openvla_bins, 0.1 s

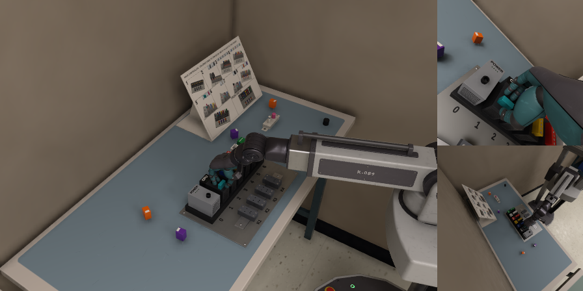R 9 125 1446, 3 73 68, -87 -32 38, 26, tips 15 27 122, 24 69 123, 5 66 123, -8 28 69, -18 30 62. Base. Camera 1142, 1 -76 -65

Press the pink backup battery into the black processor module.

129 124 126 128 128 128 79 128 126 128 128 131 128 128 131 128 128 128 129 128 128 128 128 128 128
